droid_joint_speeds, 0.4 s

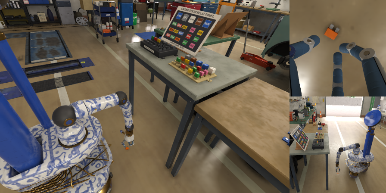R joints -10 92 -5 84 50 7 -35, 445 41 73, -2 0 -100, 100 -8 -2, 30, tips 0 -45 147, 10 6 147, -10 6 147. Torso joints 134. Base. Camera 119 -613 1254, 44 63 -63, 85 -53 7

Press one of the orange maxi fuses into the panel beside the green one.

[-0.03, 0.27, -0.05, -0.32, 0.02, 0.07, 0.10, 0.79, 0.000, 0.000, 0.000, 0.000, 0.000, 0.000, 0.000, 0.000, 0.000, 0.000, 0.000, 0.000, 0.000]
